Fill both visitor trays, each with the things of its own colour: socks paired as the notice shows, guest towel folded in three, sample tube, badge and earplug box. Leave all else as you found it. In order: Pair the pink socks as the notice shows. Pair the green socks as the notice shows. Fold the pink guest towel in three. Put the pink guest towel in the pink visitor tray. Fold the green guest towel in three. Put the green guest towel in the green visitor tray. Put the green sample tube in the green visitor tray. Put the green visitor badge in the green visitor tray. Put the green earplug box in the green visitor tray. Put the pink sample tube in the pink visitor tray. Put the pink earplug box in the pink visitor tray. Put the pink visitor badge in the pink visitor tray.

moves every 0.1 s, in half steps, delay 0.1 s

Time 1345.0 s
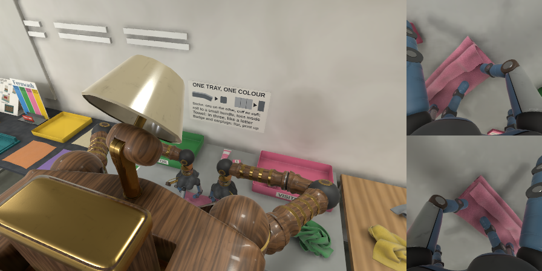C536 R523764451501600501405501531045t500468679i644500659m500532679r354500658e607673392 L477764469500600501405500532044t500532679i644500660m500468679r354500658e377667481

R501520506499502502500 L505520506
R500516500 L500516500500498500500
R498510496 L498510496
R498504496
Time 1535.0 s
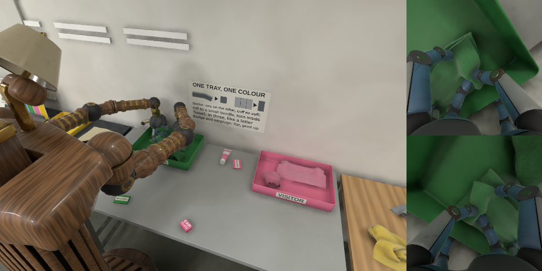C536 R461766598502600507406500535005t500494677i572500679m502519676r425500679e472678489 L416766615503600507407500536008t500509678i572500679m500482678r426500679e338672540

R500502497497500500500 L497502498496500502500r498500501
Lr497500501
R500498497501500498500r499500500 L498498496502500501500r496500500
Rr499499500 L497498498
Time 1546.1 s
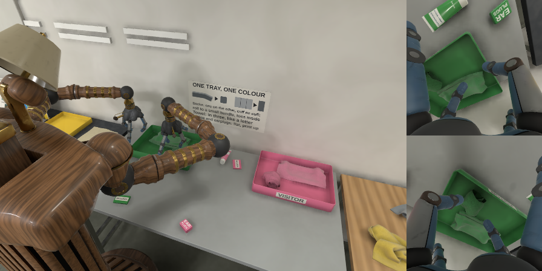C536 R450729539502600505415500553071t500454679i645500658m500545679r357500660e513665454 L384729578502600506400501509056t500538679i640500663m500463679r354500658e283647544

R463504439496518502500r499500499 L477504474498478499500i503500497
R462504440496516502500r499500499 L477504474498478499500
R462504440496516502500e502512494 L478504472498478499500i503500497
R462504440496518502500e501510496 L481504472498478499500i504500496
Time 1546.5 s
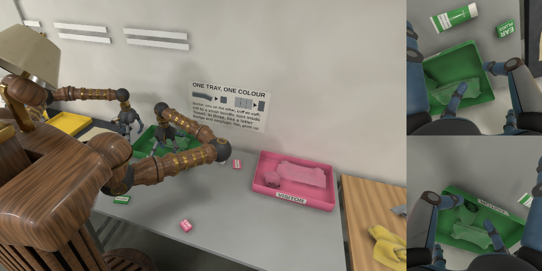C536 R442730526502600503423500564071t500454679i646500658m500545679r355500659e515669451 L379731573502600506400503492056t500538679i643500660m500463679r354500658e277648542

R461504442496518502500e500514497 L483504473498476499500
R462506443496516502500 L484506471497476500500
R462506443496518502500 L487506471497478500500i505500496e488500496
R461506445496520502500 L488506472498478499500
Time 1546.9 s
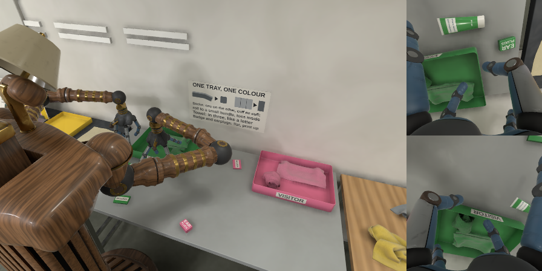C536 R434732513501600501432500574071t500454679i646500658m500545679r355500659e515672449 L375732567502600505404503473056t500538679i643500660m500463679r354500658e272649541

R460508446497522500500 L488506472498478499500i503500497
R459510448499524502500e488514506 L488506472500478497500
R456512448499524502500e490502510 L489510470500478497500
R455514450500524500500e490480520 L489512470500478500500
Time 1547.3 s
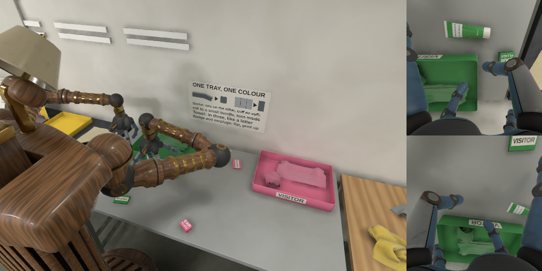C536 R425734502500600500447500584071t500454679i646500658m500545679r355500659e514676450 L372734561502600505410504457056t500538679i646500657m500463679r354500658e269649540

R454516452500524500500e488488523 L489516470500478500500
R451516455499524502500e480510525 L491514471500478497500
R448520455499526502500 L491516471500478497500
R448522455499526502500 L490516473500478500500
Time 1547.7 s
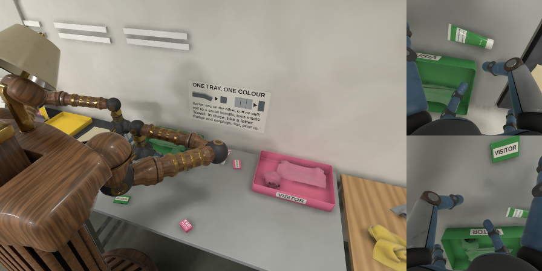C536 R414737491500600500464500593071t500454679i646500658m500545679r355500659e511675455 L370737555502600506419505442056t500538679i646500657m500463679r354500658e266651539

R447522457499524502500 L488518472500476500500
R444524457500524500500 L491520471498478499500
R443526459500524500500 L491520471500478497500
R442526461500524500500e455532534 L490520473501478498500
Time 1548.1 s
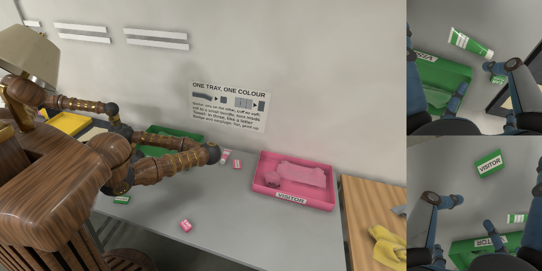C536 R402743482500600500483500599071t500454679i646500658m500545679r355500659e503683462 L368741549502600506431506428056t500538679i646500657m500463679r354500658e264654538

R442528461500524500500e454502546 L490522473501478498500
R443528463500524500500e453498548 L490522473498478499500
R449524468499522502500e455518532 L492520477498480499500
R456520473499518502500e462530519 L494516481501484498500
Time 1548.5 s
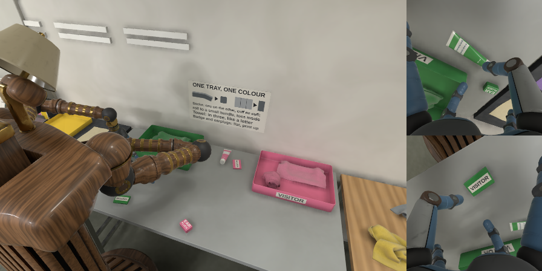C536 R389749474501600500503500600071t500454679i646500658m500545679r355500659e492687472 L366747543502600506444506417056t500538679i646500657m500463679r354500658e261659537

R468516479500514503500e470526511 L497512483500488500500
R479512485502510501500 L499508487500492500500
R490506490 L500504493500496500500
hold
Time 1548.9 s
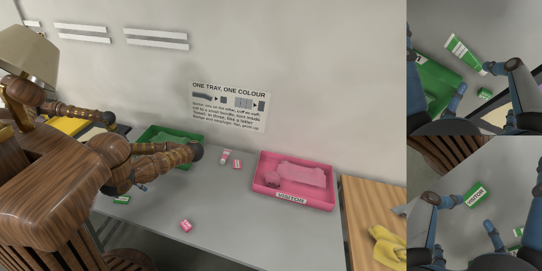C536 R382753470501600500515500599071t500454679i646500658m500545679r355500659e484692476 L365750540502600507453507412056t500538679i646500657m500463679r354500658e260662536

hold
hold
hold
hold
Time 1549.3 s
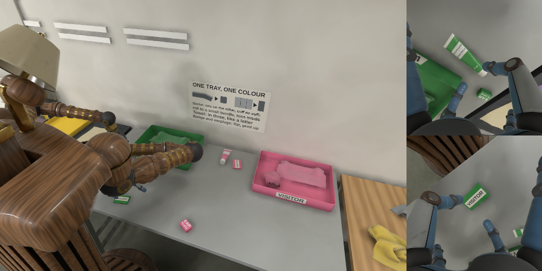C536 R381753470500600500515500599071t500454679i646500658m500545679r355500659e484692476 L364750540502600506454507412056t500538679i646500657m500463679r354500658e260662536

R501500498 L502498497
R503500500
hold
L501498498
hold
Rt500502499m500498500 L501500498t500499500
R500502497t500504499i499500501m500496499r499500499 L501502498
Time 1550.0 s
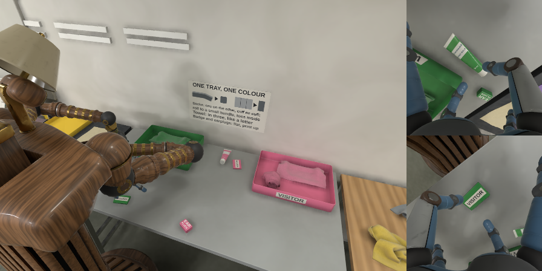C536 R381753470500600500515500599071t500454679i646500658m500545679r355500659e484692476 L365750540502600506454507412056t500538679i646500657m500463679r354500658e260662536

R498506496t500502500i501500500m500499501 L503506500
R499512494t500504499i499500501m500496499 L502510501
R499516494t500499501i501500500m500501501r498500498 L502514501501498498500
R498518496t500499500 L503518502
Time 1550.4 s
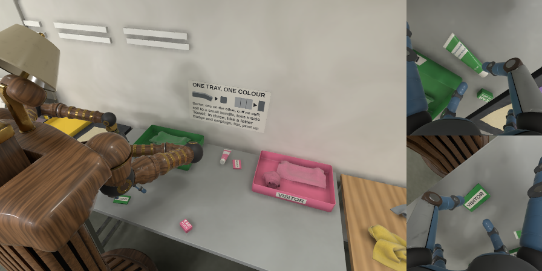C536 R381756469500600500515500599065t500458678i645500659m500543678r356500660e484693476 L365752541502600506454507412055t500537679i646500657m500463679r354500658e261663536

R498520496500502500500r497500497 L503522502
R499520494 L503524502503498500500e510508503
R499522494 L502524501e509510501
R501522496 L502522501
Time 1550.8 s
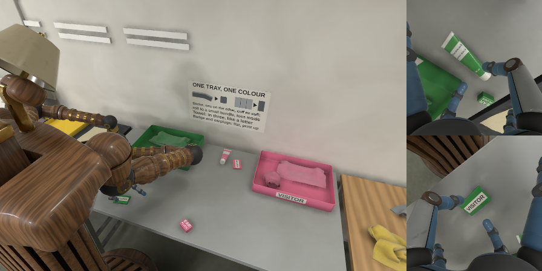C536 R380760469500600500516500599067t500456679i646500657m500544679r356500660e483696475 L365757542503600507455508411055t500537679i646500657m500463679r354500658e261666536

R501520496 L500524500
R500520497 L501522498
R500520497 L503522500
R500518497 L503524500
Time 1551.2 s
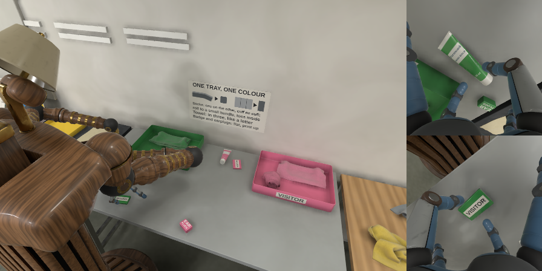C536 R380765469501600500516500599067t500456679i646500657m500544679r357500660e483698473 L365763542503600508455508411055t500537679i646500657m500463679r354500658e262669535

R502518497 L501524498
R502516497 L501520498
R500512497 L501516498
R500510497 L501512498
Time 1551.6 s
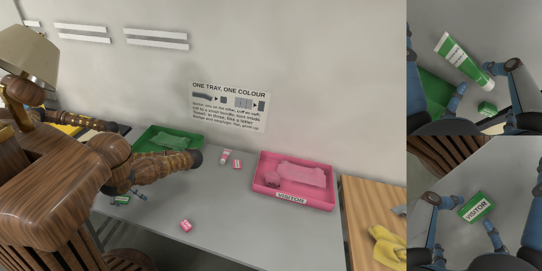C536 R380769468500600500516500599067t500456679i646500657m500544679r357500660e484700472 L366768543503600508455508411055t500537679i646500657m500463679r354500658e262673535

R501506498 L501508498e508500503
R501502498
hold
hold
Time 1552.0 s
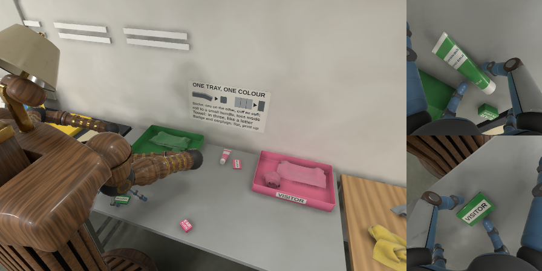C536 R380771468500600500516500599067t500456679i646500657m500544679r357500660e483701472 L366770543503600508455508411055t500537679i646500657m500463679r354500658e263673535

R501500498 L500498497
R501502498 L500500497
R501502498500500503500 L500502497499498502500
R501502498
R501502498 L501500498
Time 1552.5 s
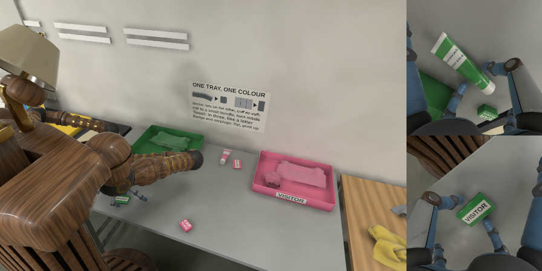C536 R380771469499600500516500599067t500456679i646500657m500544679r357500660e484701471 L365770543503600507456508411055t500537679i646500657m500463679r354500658e263674535

R501502498 L500500497
hold
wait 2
Rt500505500m500495500r497500498 Lt500495500m500507499
Rt500511500m500489500 Lt500489500m500512499
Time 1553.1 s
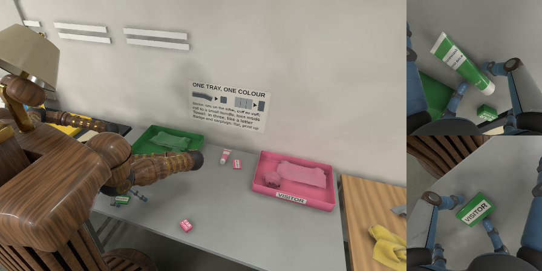C536 R380771469499600500516500599067t500456679i646500657m500543679r357500660e484701471 L365771542503600507456507411055t500537679i646500657m500463679r354500658e263674535

Rt500512500m500488500 Lt500488500m500513500
Rt500512500m500488500 Lt500488500m500512500
Rt500501499i499500501m500497499 Lt500498499i499500501m500504499r501500501
Rt500503497i495500505m500493496r505500504 Lt500496497i495500505m500507495r503500503
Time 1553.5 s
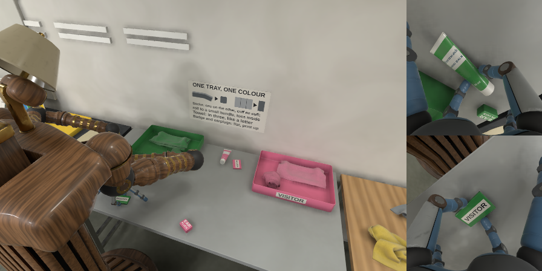C536 R380771469499600500516500599050t500466680i646500657m500536680r354500658e484701471 L365771542502600507456507411034t500527680i646500657m500473680r354500658e263674535

Rt500506495i493500506m500488493r508500506 Lt500493494i493500506m500512492r508500506
Ri492500506r508500506 Li492500506m500511494r509500507
Rt500509497i492500506m500489496r508500506 Lt500491496i492500506r508500506
Ri492500506r508500506 Li492500506r508500506
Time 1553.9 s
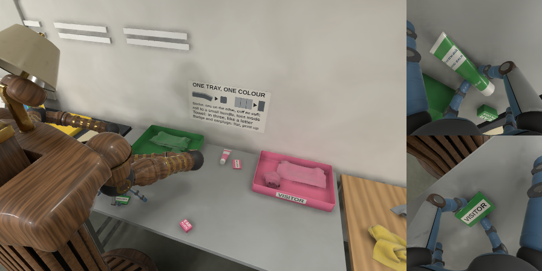C536 R380772469499600500516500599050t500465678i640500663m500535678r361500663e484701471 L365771543502600507456507411033t500527678i640500663m500475678r361500663e263674535

Ri492500505r508500505 Li492500505r508500505
Rt500508497i492500505r508500505 Li492500505m500511495r508500505
Ri492500505r508500505 Li492500505r508500505
Ri492500505r507500504 Li492500505r508500505
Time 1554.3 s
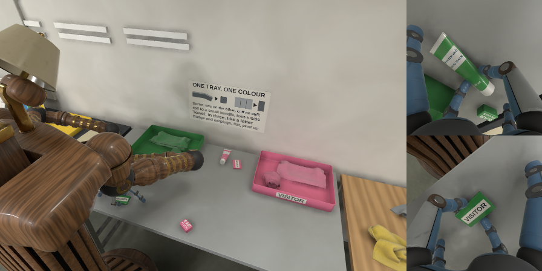C536 R380771469499600500516500599049t500466679i630500669m500535678r370500669e484701471 L365771542502600507456507411033t500526679i630500669m500474678r370500670e263674535

Ri492500505r507500504 Li492500505r509500505
Ri492500504r507500504 Li492500504r507500504
hold
Ri496500502r506500503 Li496500502r504500502
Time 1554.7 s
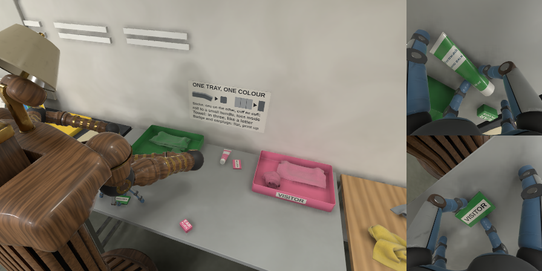C536 R380771469499600500516500599050t500466679i621500675m500535678r378500674e484701471 L365771542502600507456507411033t500526679i621500675m500474678r380500675e263674535

Ri496500501 Li496500501
hold
hold
hold
Rr497500498
